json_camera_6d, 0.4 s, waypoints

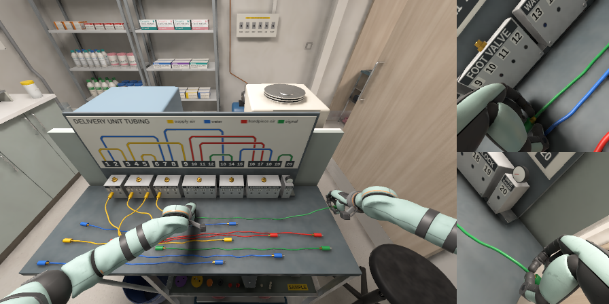R 390 214 642, 0 77 64, -9 -63 77, 0, tips 15 31 90, 16 45 92, 6 38 52. L -141 271 681, 0 77 64, -1 64 -77, 6, tips 15 -26 90, 15 -53 92, 5 -37 62. Base. Head 0 38. Camera 641, 0 -77 -64
{"right": {"position": [0.390, 0.214, 0.642], "rotation": [-0.996, 0.058, -0.064, -0.086, -0.634, 0.769], "gripper": 0.000, "thumb": [0.015, 0.031, 0.090], "index": [0.016, 0.045, 0.092], "middle": [0.006, 0.038, 0.052]}, "left": {"position": [-0.141, 0.271, 0.681], "rotation": [1.000, 0.002, -0.008, -0.007, 0.638, -0.770], "gripper": 0.006, "thumb": [0.015, -0.026, 0.090], "index": [0.015, -0.053, 0.092], "middle": [0.005, -0.037, 0.062]}, "base": [0.000, 0.000, 0.000], "head": [0.000, 0.662]}

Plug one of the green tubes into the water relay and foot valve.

{"right": {"position": [0.390, 0.214, 0.642], "rotation": [-0.996, 0.059, -0.063, -0.086, -0.634, 0.769], "gripper": 0.000, "thumb": [0.016, 0.036, 0.088], "index": [0.017, 0.041, 0.089], "middle": [0.006, 0.037, 0.053]}, "left": {"position": [-0.141, 0.272, 0.681], "rotation": [1.000, 0.001, -0.008, -0.007, 0.638, -0.770], "gripper": 0.000, "thumb": [0.015, -0.031, 0.090], "index": [0.016, -0.045, 0.092], "middle": [0.005, -0.037, 0.062]}, "base": [0.000, 0.000, 0.000], "head": [-0.001, 0.660]}
